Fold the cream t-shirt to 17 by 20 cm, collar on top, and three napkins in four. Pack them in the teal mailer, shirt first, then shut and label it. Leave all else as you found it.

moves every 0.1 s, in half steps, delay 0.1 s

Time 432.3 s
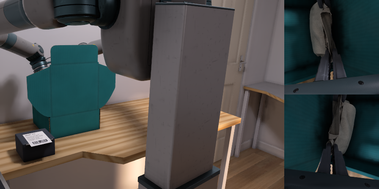C516 R436605566511585449446548569005e509518603 L410605546546585476553452431007e369515483

R467532544513500510500 L467530544513500510500
R469536541515500511500 L468534543515500511500
R469536539515500511500 L469536541515500511500
R469538539515500511500 L472540538515500511500
R470540537515500511500 L472542538514500513500
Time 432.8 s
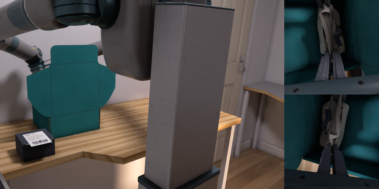C516 R429612575506590457444539573005e505520600 L403612555541590483556461427007e373518488

R472542538515500511500 L473542536514500513500
R473544536515500511500 L473544536515500511500
R476546533515502511500 L475546532515500511500
R477548531515500511500 L475548531515500511500
R478550530516500514500 L476548529516500514500
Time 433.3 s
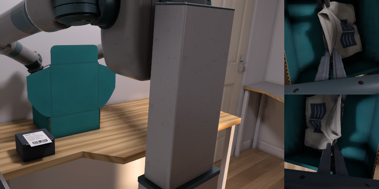C516 R423621583500594465441528576005e502524598 L397621563534594492558472424007e376522490

R480550526516500514500 L480550526516500514500
R484542521515500511500 L485544519515500511500
R489534515511500509500 L489534515512500508500
hold
L497508501
